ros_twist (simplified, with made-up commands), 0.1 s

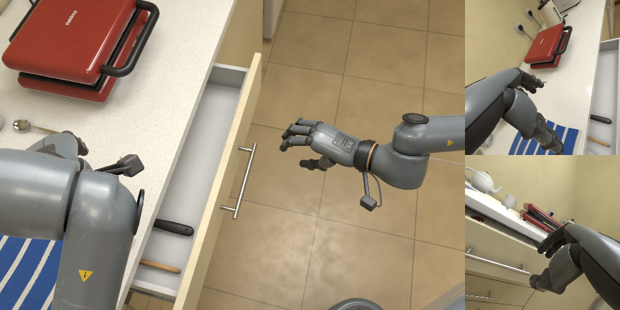R 498 -38 137, 49 36 -79, 73 33 60, 43, tips 17 18 123, 26 77 125, 6 79 125, -15 79 121. L 504 338 397, 0 0 -100, -100 0 0, 96, tips 17 13 122, 29 -106 123, 6 -107 125, -18 -107 121. Camera 182 254 905, 44 -20 -88, -50 -87 -5

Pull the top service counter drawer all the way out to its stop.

right_twist: {linear: {x: -0.011, y: 0.048, z: -0.071}, angular: {x: 0.23, y: -0.33, z: 0.12}}
right_gripper: {position: 0.047}
right_thumb: {thumb_x: 0.000, thumb_y: 0.000, thumb_z: 0.000}
right_index: {index_x: 0.000, index_y: 0.000, index_z: 0.000}
right_middle: {middle_x: 0.000, middle_y: 0.000, middle_z: 0.000}
right_ring: {ring_x: 0.000, ring_y: 0.000, ring_z: 0.000}
left_twist: {linear: {x: 0.001, y: -0.001, z: 0.000}, angular: {x: 0.00, y: 0.00, z: 0.00}}
left_gripper: {position: 0.096}
left_thumb: {thumb_x: 0.000, thumb_y: 0.000, thumb_z: 0.000}
left_index: {index_x: 0.000, index_y: 0.000, index_z: 0.000}
left_middle: {middle_x: 0.000, middle_y: 0.000, middle_z: 0.000}
left_ring: {ring_x: 0.000, ring_y: 0.000, ring_z: 0.000}
